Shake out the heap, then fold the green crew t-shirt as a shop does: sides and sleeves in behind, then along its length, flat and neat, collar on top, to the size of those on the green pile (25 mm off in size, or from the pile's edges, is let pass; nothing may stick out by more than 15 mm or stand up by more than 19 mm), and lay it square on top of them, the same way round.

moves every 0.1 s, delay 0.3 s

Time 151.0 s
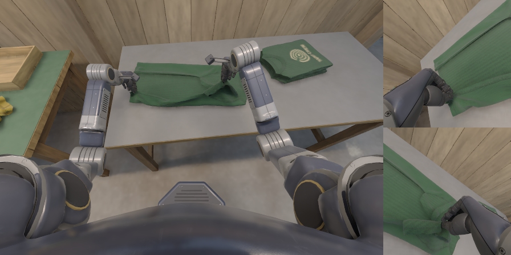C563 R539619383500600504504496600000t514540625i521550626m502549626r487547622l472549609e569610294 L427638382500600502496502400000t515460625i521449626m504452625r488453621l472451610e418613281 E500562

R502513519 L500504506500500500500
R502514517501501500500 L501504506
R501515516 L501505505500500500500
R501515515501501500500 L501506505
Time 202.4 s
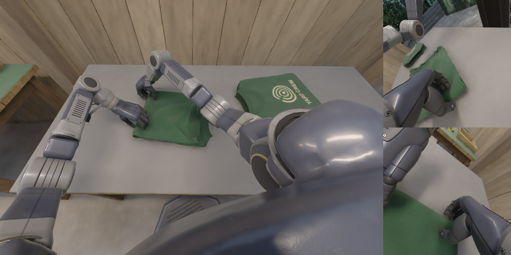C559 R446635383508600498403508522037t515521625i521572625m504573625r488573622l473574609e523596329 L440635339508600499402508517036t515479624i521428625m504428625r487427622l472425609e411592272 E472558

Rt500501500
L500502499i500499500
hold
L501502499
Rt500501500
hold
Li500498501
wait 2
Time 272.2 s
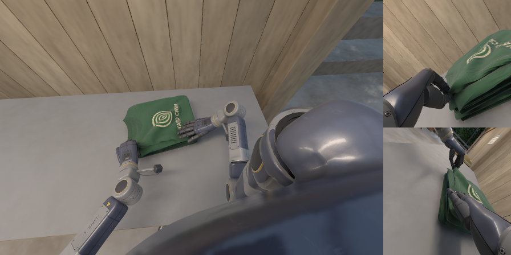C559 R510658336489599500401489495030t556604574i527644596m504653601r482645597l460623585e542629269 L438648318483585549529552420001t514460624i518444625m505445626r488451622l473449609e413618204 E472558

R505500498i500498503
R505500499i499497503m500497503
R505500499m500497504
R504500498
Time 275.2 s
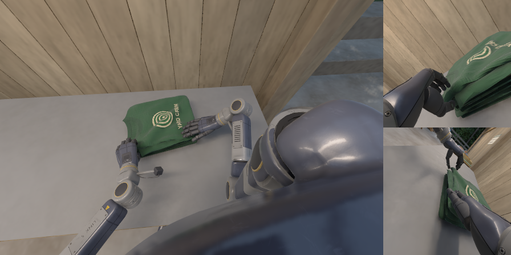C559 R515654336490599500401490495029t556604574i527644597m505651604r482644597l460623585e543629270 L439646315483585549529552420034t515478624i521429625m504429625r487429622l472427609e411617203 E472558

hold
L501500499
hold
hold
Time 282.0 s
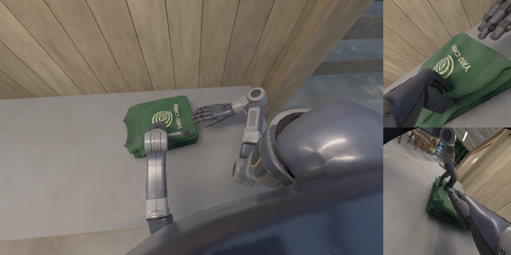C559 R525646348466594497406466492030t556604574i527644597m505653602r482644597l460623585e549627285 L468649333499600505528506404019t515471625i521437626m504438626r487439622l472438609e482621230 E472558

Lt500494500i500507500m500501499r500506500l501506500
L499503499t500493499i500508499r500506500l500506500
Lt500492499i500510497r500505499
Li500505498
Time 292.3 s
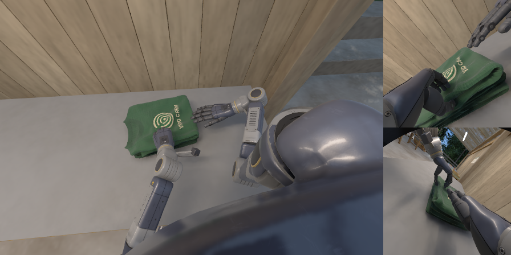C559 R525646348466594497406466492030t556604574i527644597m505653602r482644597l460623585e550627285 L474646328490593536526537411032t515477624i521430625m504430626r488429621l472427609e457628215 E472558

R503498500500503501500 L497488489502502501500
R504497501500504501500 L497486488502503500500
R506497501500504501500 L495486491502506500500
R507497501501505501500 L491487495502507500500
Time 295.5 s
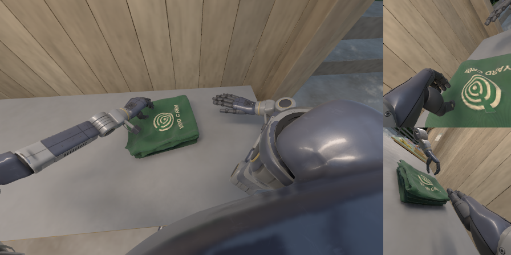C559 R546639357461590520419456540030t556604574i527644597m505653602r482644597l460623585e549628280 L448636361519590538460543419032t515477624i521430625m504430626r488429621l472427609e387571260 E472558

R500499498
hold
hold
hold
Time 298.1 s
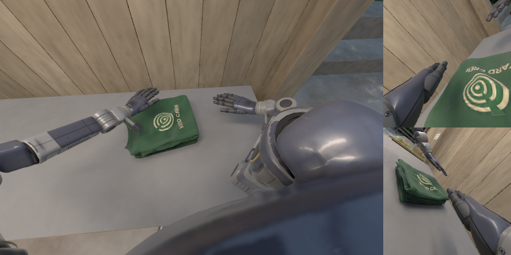C559 R546639358461590520420456541030t556604574i527644597m505653602r482644597l460623585e549628280 L448639364520591538459543420029t556396574i527357597m504347602r483356598l460378585e391566266 E472558

L500522498
L500522498
L500522499
L501521499
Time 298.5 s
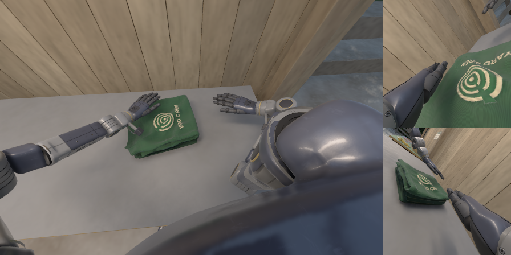C559 R546639358461590520420456541030t556604574i527644597m505653602r482644597l460623585e549628280 L448648364520591538458543420029t556396574i527357597m504347602r483356598l460378585e393572267 E472558

L502519499
L502516498
L503511498
L504507499
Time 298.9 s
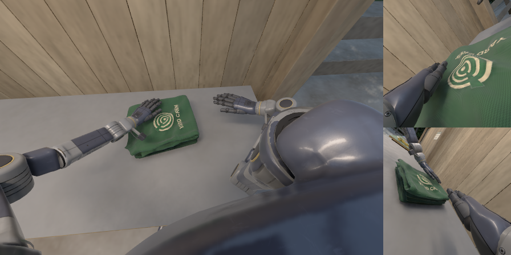C559 R546639358461590520420456541030t556604574i527644597m505653602r482644597l460623585e549628280 L448658364520591538458542420029t556396574i527357597m504347602r483356598l460378585e397579268 E472558

L506503499
L508502499
L509501499
L509500499
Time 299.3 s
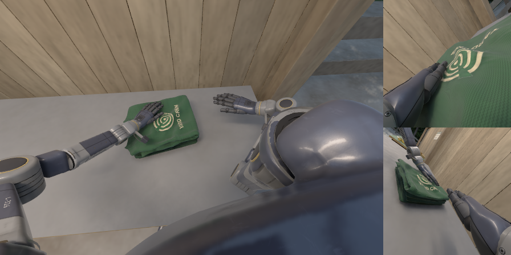C559 R546639358461590520420456541030t556604574i527644597m505653602r482644597l460623585e549628280 L449664364520590538458543420029t556396574i527357597m504347602r483356598l460378585e400583269 E472558

L510500498m501500500
L510499499500501501500
L510499499
L509499499500501500500
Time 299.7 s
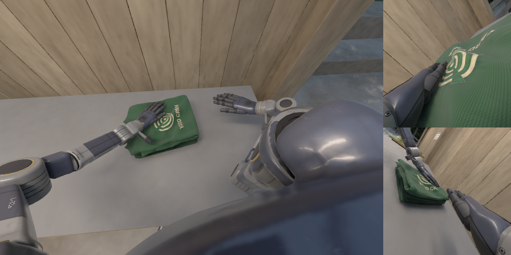C559 R546639358461590520420456541030t556604574i527644597m505653602r482644597l460623585e549628280 L453664364520590538459543420030t556396574i527357597m504347602r483355598l460378585e401586268 E472558

L509500499
L509500499
L510500499
L508499499500501500500
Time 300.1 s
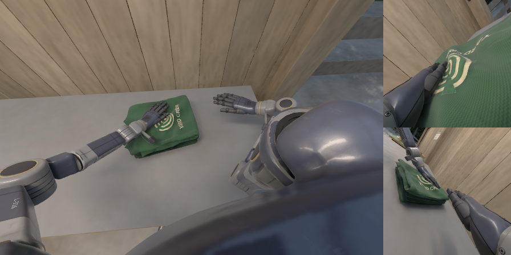C559 R546639358461590520420456541030t556604574i527644597m505653602r482644597l460623585e549628280 L457664364520591538457542420030t556396574i527357597m504346602r483355598l460378585e402588268 E472558

hold
hold
hold
hold
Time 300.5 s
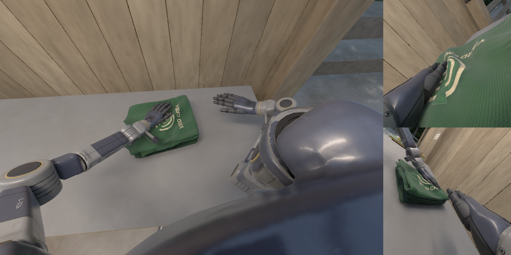C559 R546639358461590520420456541030t556604574i527644597m505653602r482644597l460623585e549628281 L461664365520591537457543420030t556396574i527357597m504346602r483355598l460378585e404590268 E472558

Lm501501501
L499499499
hold
Lm500500501
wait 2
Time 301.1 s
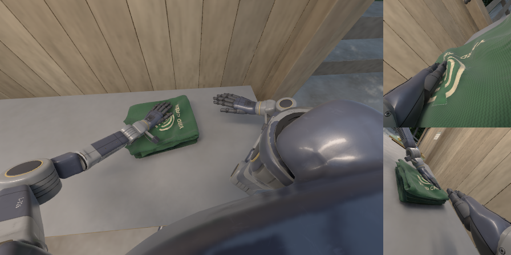C559 R546639358461590520420456541030t556604574i527644597m505653602r482644597l460623585e549628280 L461664365520590537457543421029t556396574i527357597m505347602r483355598l460378585e404589269 E472558

Lm500499499
L503499499
L508500499m499499498
L512500499
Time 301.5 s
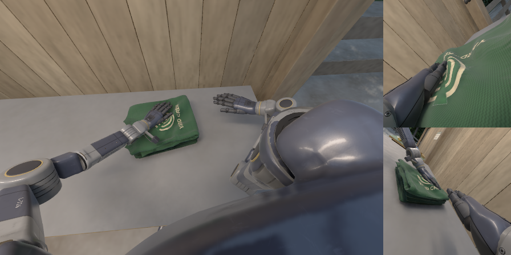C559 R546639358461590520420456541030t556604574i527644597m505653602r482644597l460623585e549628280 L461664365520590537457543421030t556396574i527357597m505346602r483355598l460378585e404589269 E472558

L513500498
L514500498500501500500
L514500498m501498497
L512500497m501498497
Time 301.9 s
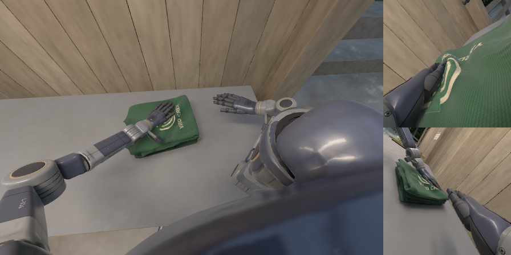C559 R546639358461590520420456541030t556604574i527644597m505653602r482644597l460623585e549628280 L464664365520591537457543420029t556396574i527357597m504347603r483355598l460378585e405591268 E472558

L512500497
L513500497500501500500m501498496
L513500496m501498496
L512500495501501500500m501497494
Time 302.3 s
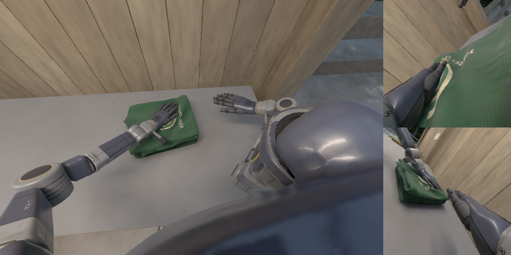C559 R546639358461590520420456541030t556604574i527644597m505653602r482644597l460623585e549628280 L470665364521590537456543421029t556396574i527357597m504348604r483355597l460377585e408595268 E472558

L512500495501502500500m501496493
L512500494m501495491
L512500494500501500500m501494489
L512500493500501500500m500498496
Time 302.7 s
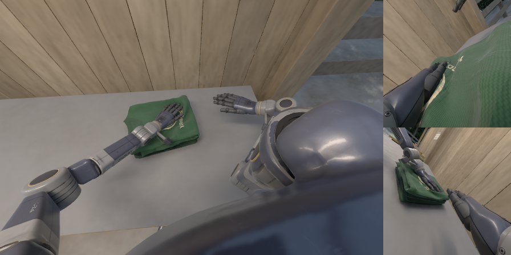C559 R546639358461590520420456541030t556604574i527644597m505653602r482644597l460623585e549628280 L475665363521590538455543422029t556396574i527357597m504347603r483355597l460377585e410599266 E472558

L511500492500501500500m500502502
L508499494m499503505
L504499497500501500500m500503505
hold
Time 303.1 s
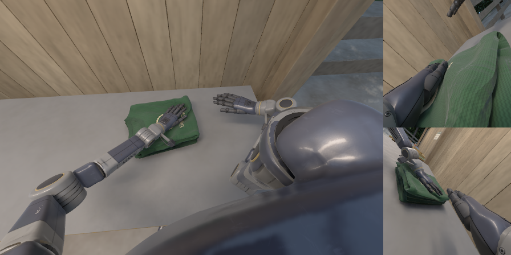C559 R546639358461590520420456541030t556604574i527644597m505653602r482644597l460623585e549628280 L481665361522590537454543422032t556396574i526356597m505343596r483355597l460377585e413603264 E472558

Lm500502502
Lm500501501
hold
hold
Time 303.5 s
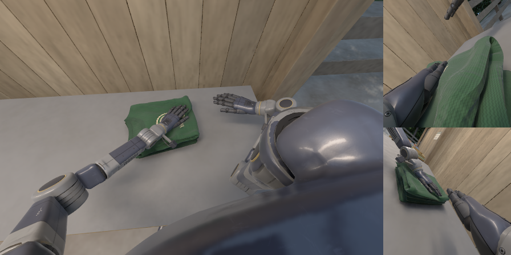C559 R546639358461590520420456541030t556604574i527644597m504653602r482644597l460623585e549628280 L483665360523590537453544423030t556396574i526357597m504346602r483355597l460377585e413604263 E472558

Lm500501501
hold
L496499497
L492499495
L489499494
L488500494
L488500495
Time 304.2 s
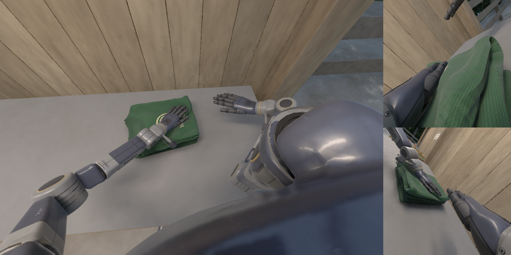C559 R546639358461590520420456541030t556604574i527644597m505653602r482644597l460623585e549628280 L482665360523590537453544423030t556396574i527357597m504347602r483355597l460377585e413604263 E472558

L489499495500501500500
L489499494
L489499494
L489500494
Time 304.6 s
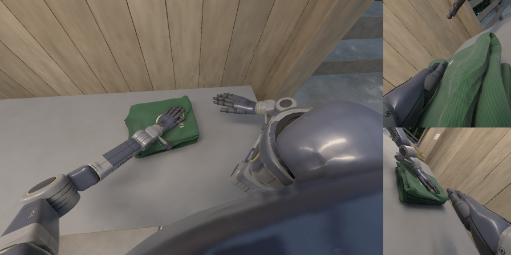C559 R546639358461590520420456541030t556604574i527644597m505653602r482644597l460623585e549628281 L477665358523590537453544423030t556396574i527357597m504347602r483355597l460377585e409602262 E472558

L489499494
L490499495501501500500
L490500495
L492500496
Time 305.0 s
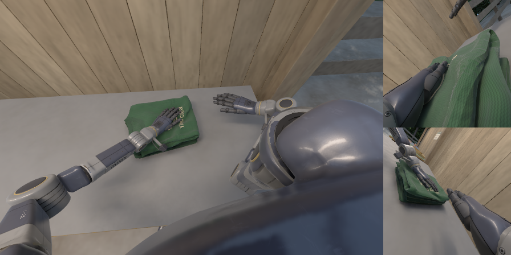C559 R546639358461590520420456541030t556604574i527644597m505653602r482644597l460623585e549628280 L472665356523590537453544423030t556396574i527357597m504347602r483355597l460377585e404599261 E472558

L497499497
hold
hold
L496500499
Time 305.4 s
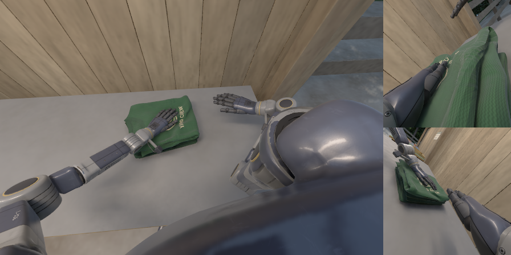C559 R546639358461590520420456541030t556604574i527644597m505653602r482644597l460623585e549628280 L468665354523590538452544424030t556396574i527357597m504347602r483355597l460377585e401597260 E472558

L491501498
L488501498499500500500
L489500499
L490500499
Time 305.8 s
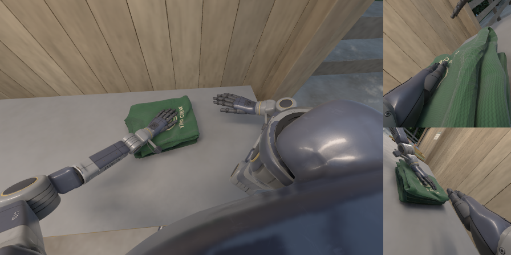C559 R546639358461590520420456541030t556604574i527644597m505653602r482644597l460623585e549628281 L467665354523590538452544424030t556396574i527357597m504347602r483355597l460377585e401596260 E472558

L489500498
L489500498
L489500499
L489500499
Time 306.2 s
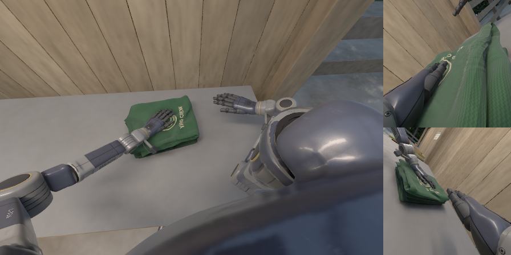C559 R546639358461590520420456541030t556604574i527644597m505653602r482644597l460623585e549628281 L463666354523590537452543424030t556396574i527357597m504347602r483355597l460377585e399592261 E472558

L489500499
L489500500
L490500500t499499500
L494500499
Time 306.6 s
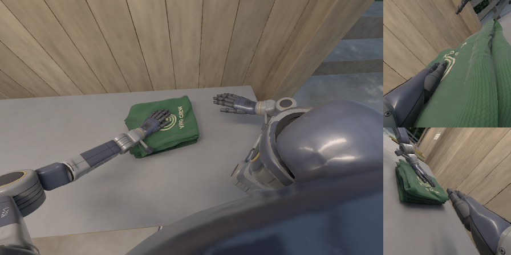C559 R546639358461590520420456541030t556604574i527644597m505653602r482644597l460623585e549628281 L458666354523590537452543424030t556396574i527357597m504347602r483355597l460377585e397589262 E472558

hold
Lt501500500
Lt501500500
Lt501501500
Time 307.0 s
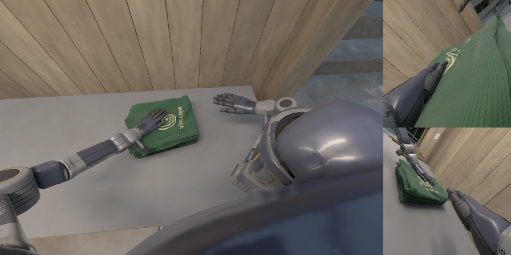C559 R546639358461590520420456541030t556604574i527644597m505653602r482644597l460623585e549628281 L454666354523590537452543424029t556396574i527357597m504347602r483355597l460377585e396586263 E472558

Lt498500501
Lt499500501
hold
hold
Lt501500500
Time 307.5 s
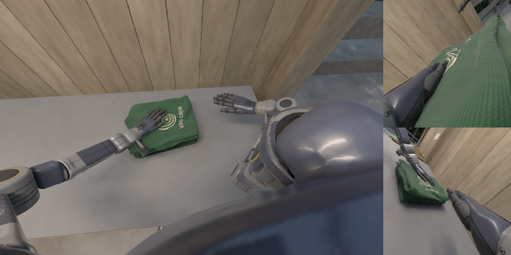C559 R546639358461590520420456541030t556604574i527644597m505653602r482644597l460623585e549628281 L454666354523590537452543424029t555396574i527357597m504347602r483355597l460377585e396586263 E472558

L499498499
L498493499500499500500t501501500
L495486499499498500500t499500500
L492479499498497501500t498499500
L488475500497494501500
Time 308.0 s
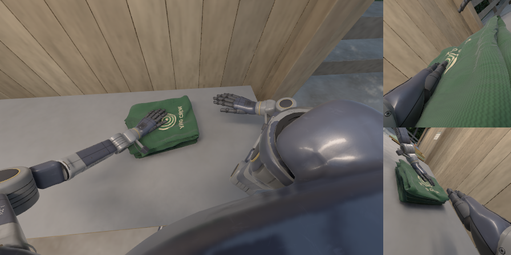C559 R546639358461590520420456541030t556604574i527644597m505653602r482644597l460623585e549628281 L454665354523590537452543424030t557397574i527357597m504347602r483355597l460377585e396586262 E472558

L484476502496491501500
L481479505495488502500t499499500
L480482508494486502500
L479484510494486502500t501500500
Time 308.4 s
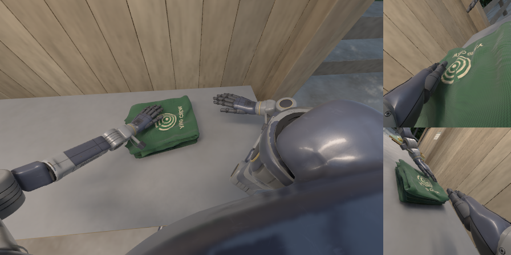C559 R546639358461590520420456541030t556604574i527644597m505653602r482644597l460623585e549628280 L449656354519592535457540419029t556396574i527357597m504347602r483355597l460377585e391582259 E472558

L479486512494486502500t499500500
L480487513494486502500t499500500
L483489513495486502500
L485489512495486502500
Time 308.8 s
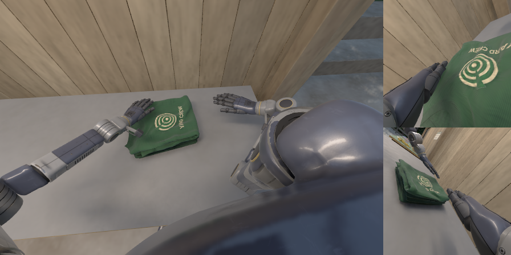C559 R546639358461590520420456541030t556604574i527644597m505653602r482644597l460623585e549628281 L440649358510595529474531408029t556396574i527357597m504347602r483355597l460377585e390584255 E472558

L486490511495486501500
L486490511496486500500
L488491510496486499500
L489491510496485499500
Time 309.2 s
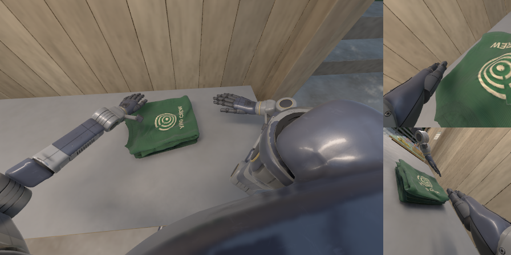C559 R546639358461590520420456541030t556604574i527644597m505653602r482644597l460623585e549628280 L432644364502598522494522403029t555396574i527357597m504347602r483355597l460377585e392585258 E472558

L489491510496485500500
L490492510496486500500
L491493511496486499500
L492494511496486499500e514490519
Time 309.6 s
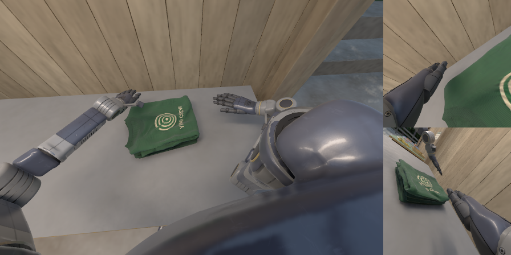C559 R546639358461590520420456541030t556604574i527644597m505653602r482644597l460623585e549628280 L426641369499599515517515403029t555396574i527357597m504347602r483355597l460377585e395584264 E472558

L493495509497487500500e514490518
L495496507497489500500
L497497505498491500500
L498498503499494500500
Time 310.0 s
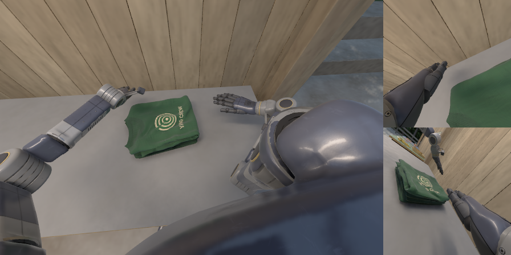C559 R546639358461590520420456541030t556604574i527644597m505653602r482644597l460623585e549628280 L422638374498600508538509408029t555396574i527357597m504347602r483355597l460377585e401581271 E472558

L499498501499497500500
L499499499
hold
hold
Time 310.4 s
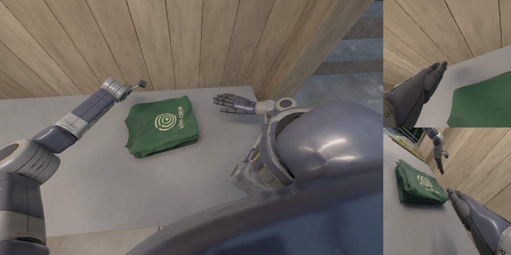C559 R546639357461590520420456541030t556604574i527644597m505653602r482644597l460623585e549628280 L421638376497600505548506413029t555396574i527357597m504347602r483355597l460377585e405578276 E472558

Lt501500500
Lt511508504i499504505m500502502
Lt523533521i497513514m500512511r501505506l501501502
Lt513562538i495528522m500528518r502513512l504504506
Lt479584545i496530520m500532517r504527519l508511512
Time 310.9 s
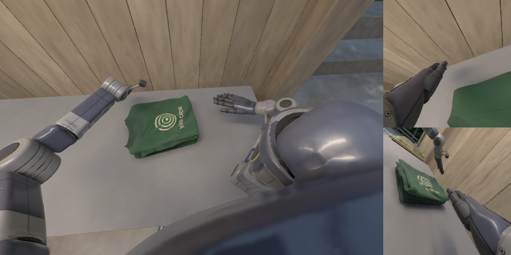C559 R546639358461590520420456541030t556604574i527644597m505653602r482644597l460623585e549628280 L421638376497600505549505413030t556396574i527357597m504347602r483355597l460377585e406578277 E472558

Lt441584529m500531511r504529517l509512512
Lt451555511i499509504m500520505r502521510l508513510
Lt468528498r501512505
Lt487510497r500505502
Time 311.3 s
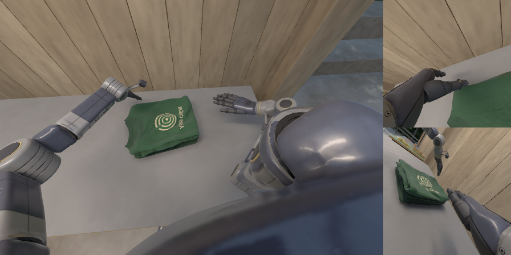C559 R546639358461590520420456541030t556604574i527644597m505653602r482644597l460623585e549628280 L421638376497600505549505413071t561471620i522390622m504379622r486376614l466385594e406578277 E472558

Lt493496500i500504501m500505500r500506501l501504503
Lt497485501i500512501m499512500r500513500l501509505
L500500500t499485501i500513501m499512500
L499501500499500499500t500489500i500511500m500512500r500511500l501507503
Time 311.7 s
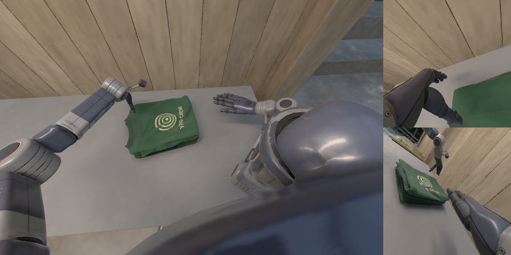C559 R546639358461590520420456541030t556604574i527644597m504653602r482644597l460623585e549628280 L421638376497600505549505413096t516511623i521395624m505394625r487393622l472395602e406578277 E472558

L499502500t500489500i500510500m500512500r500512500l500506503
L499502501499500499500t500488500i500510500m500512500r500512500l500512503
L500502501498500499500t500488500i500510500m500512500r500511500l500518502
L500502501498500499500t500490500i500511500m500512500r500512500
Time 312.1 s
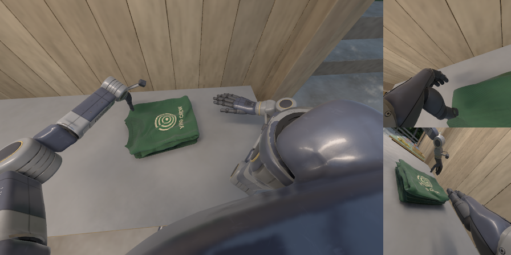C559 R546639358461590520420456541030t556604574i527644597m505653602r482644597l460623585e549628280 L421638376498600504549504413069t515494625i521411626m504409625r488408622l473405607e406578277 E472558

L499502501498501499500t500491500i500512500m500512500r500512500l500510500
L499502501498500499500t500498499i500503499m500501500r500507500l500504500
L499502501498500499500t501485496i500509498m500504499r500505500l500505500
L499502501t500499500i500502500m500501500
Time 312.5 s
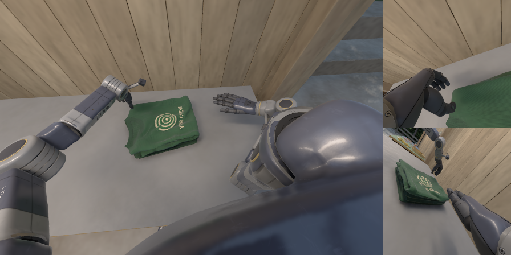C559 R546639358461590520420456541030t556604574i527644597m504653602r482644597l460623585e549628280 L421640377499600501548501413040t515480625i521424626m504425625r488424622l472423609e408578278 E472558

L499502501499500499500t501489498i500508499m500505499
L499502501498500498500t500504502i500500501m500502501
L500502501t501494499i500504500m500502500
L499502501498500499500t500506501i500497500
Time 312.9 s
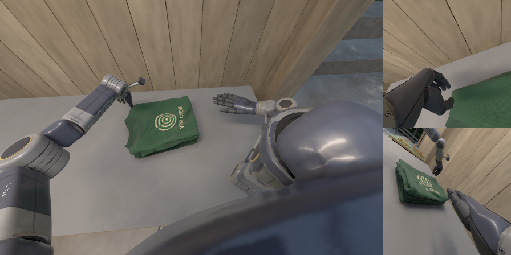C559 R546639358461590520420456541030t556604574i527644597m505653602r482644597l460623585e549628280 L420641378501600498548498412026t515472623i521432625m504429625r488431622l472429609e410578280 E472558

L499503501498500499500i500498500
L499502501498500499500
L499502500498500499500
L499502501498500499500
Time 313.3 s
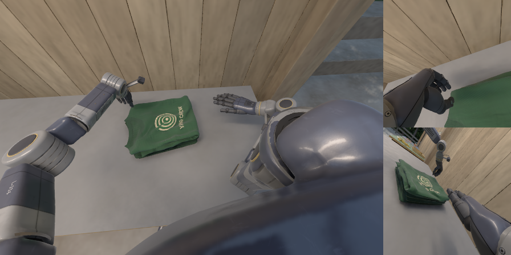C559 R546639358461590520420456541030t556604574i527644597m505653602r482644597l460623585e549628280 L420642379503600495548494413024t516471624i521433625m504432625r488431622l472429609e413578282 E472558

L499502501499500499500
L500502501499500499500
L499502500498500499500
L499502500498500499500
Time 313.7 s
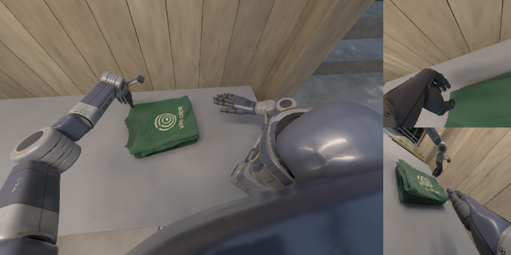C559 R546639357461590520420456541030t556604574i527644597m505653602r482644597l460623585e549628280 L420644380505600491548490413028t515475624i521432625m504432625r488431622l472429609e416577284 E472558

L499501500499500499500
L499500500
L499500500
L499500499499500500500
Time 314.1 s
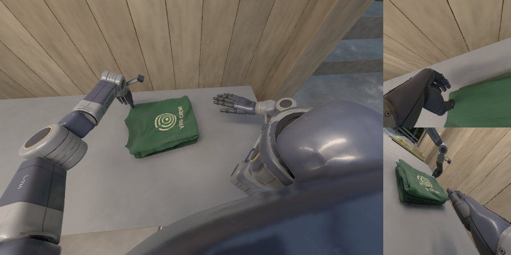C559 R546639357461590520420456541030t556604574i527644597m505653602r482644597l460623585e549628280 L420645381506599489548487413028t515475624i521432625m504432625r488431622l472429609e420577286 E472558

hold
hold
hold
hold
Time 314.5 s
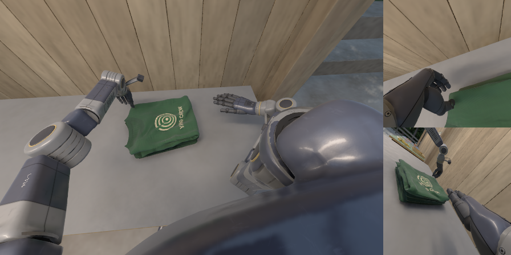C559 R546639357461590520420456541030t556604574i527644597m505653602r482644597l460623585e549628280 L420645382507599488548486413028t515475624i521432625m504432625r488431622l472429609e423576287 E472558

hold
L500499497
hold
L500499497
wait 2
